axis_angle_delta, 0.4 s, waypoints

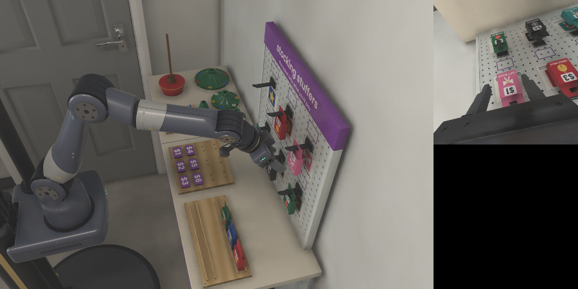R 698 -170 347, 66 2 -75, -2 100 1, 65. Base. Camera 336 -869 1177, 18 68 -71, 97 -26 0

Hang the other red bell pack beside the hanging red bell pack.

position: -10.7 -4.9 -10.5; rotation: 0.80 -0.09 0.60 4.1
base: 0.0 0.0 0.0
